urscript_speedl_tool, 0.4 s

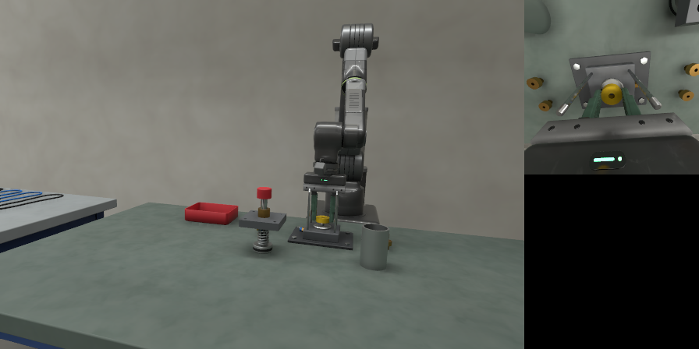R 176 236 868, 0 100 0, -96 0 27, 36. Base. Camera 300, 0 14 99, 100 -3 0

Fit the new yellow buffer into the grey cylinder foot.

speedl(in_tool([0.000, 0.000, 0.024, 0.00, 0.00, 0.00]), a=5)
rq_move(190)
set_base([0.000, 0.000, 0.000])
